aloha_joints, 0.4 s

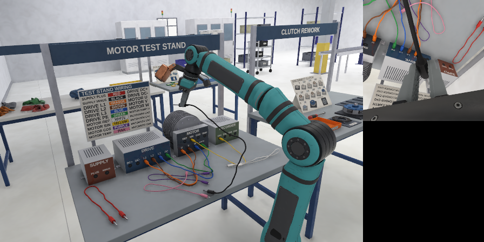R joints -7 -14 83 10 94 -30, 513 95 430, 25 20 -95, -64 77 -1, 15. Base. Camera -438 643 735, 82 -46 -33, -51 -86 -5
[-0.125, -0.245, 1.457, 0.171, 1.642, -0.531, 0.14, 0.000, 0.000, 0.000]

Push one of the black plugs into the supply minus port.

[-0.340, -0.176, 1.454, 0.075, 1.543, -0.236, 0.00, 0.000, 0.000, 0.000]
